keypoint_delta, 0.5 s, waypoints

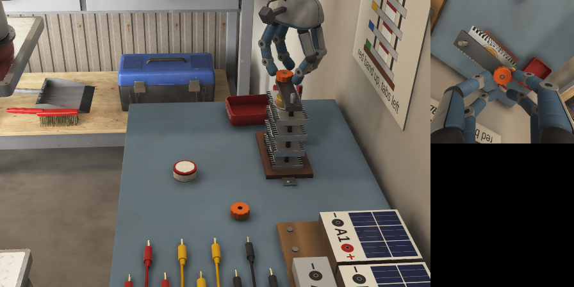R 144 454 957, 1 100 0, -73 1 69, 35, tips 19 -26 146, 18 25 147, -18 15 143, -18 -13 143. Camera 1455, 1 54 84, 100 -1 0

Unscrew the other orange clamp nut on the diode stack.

R503500480439500488562499513t499500500i500500500m500510503r500489503
